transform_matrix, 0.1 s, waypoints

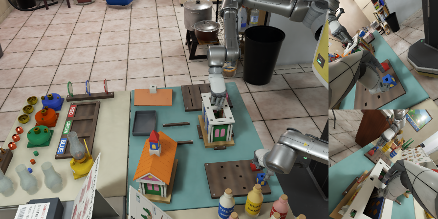R 579 -7 157, 9 -1 -100, 0 100 -1, 7, tips 16 36 134, 17 69 135, 7 48 68, -12 47 60. L 460 322 78, 0 0 -100, 0 100 0, 22, tips 14 -24 134, 16 -77 135, 7 -47 80, -11 -44 71. Base. Camera 843 1014 1008, -2 -77 -64, -100 6 -5
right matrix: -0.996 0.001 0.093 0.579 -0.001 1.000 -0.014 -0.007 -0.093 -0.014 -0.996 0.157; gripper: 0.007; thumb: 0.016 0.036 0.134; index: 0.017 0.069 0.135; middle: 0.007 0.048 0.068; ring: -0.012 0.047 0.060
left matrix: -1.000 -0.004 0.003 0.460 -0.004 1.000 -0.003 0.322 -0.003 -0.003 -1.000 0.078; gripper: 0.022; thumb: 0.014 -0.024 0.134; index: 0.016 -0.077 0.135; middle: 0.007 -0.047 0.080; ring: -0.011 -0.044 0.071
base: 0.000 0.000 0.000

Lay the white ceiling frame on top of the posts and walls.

right matrix: -0.996 0.000 0.094 0.579 -0.001 1.000 -0.014 -0.007 -0.094 -0.014 -0.995 0.150; gripper: 0.000; thumb: 0.017 0.052 0.128; index: 0.019 0.053 0.130
left thumb: 0.015 -0.024 0.135; index: 0.017 -0.077 0.135
base: 0.000 -0.001 0.000
